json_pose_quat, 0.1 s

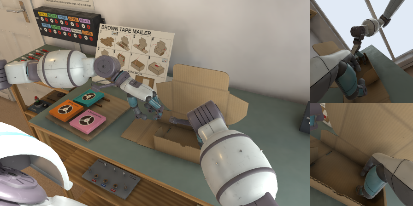R 690 -259 23, 0 1 -100, 99 11 0, 21, tips 20 28 152, 23 86 154, 9 54 91. L 644 -57 97, 0 -34 -94, -9 94 -34, 16, tips 24 -33 133, 26 -84 135, 8 -54 93. Base. Camera 56 -500 710, 66 47 -59, 54 -84 -6
{"right": {"position": [0.690, -0.259, 0.023], "rotation": [0.002, -0.669, -0.743, -0.003], "gripper": 0.021, "thumb": [0.020, 0.028, 0.152], "index": [0.023, 0.086, 0.154], "middle": [0.009, 0.054, 0.091]}, "left": {"position": [0.644, -0.057, 0.097], "rotation": [0.008, 0.045, -0.984, 0.174], "gripper": 0.016, "thumb": [0.024, -0.033, 0.133], "index": [0.026, -0.084, 0.135], "middle": [0.008, -0.054, 0.093]}, "base": [0.000, 0.000, 0.000]}

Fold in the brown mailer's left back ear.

{"right": {"position": [0.690, -0.259, 0.011], "rotation": [0.002, -0.669, -0.744, -0.003], "gripper": 0.026, "thumb": [0.022, 0.026, 0.153], "index": [0.022, 0.090, 0.155]}, "left": {"position": [0.652, -0.032, 0.095], "rotation": [-0.008, 0.047, -0.984, 0.172], "middle": [0.008, -0.054, 0.094]}}
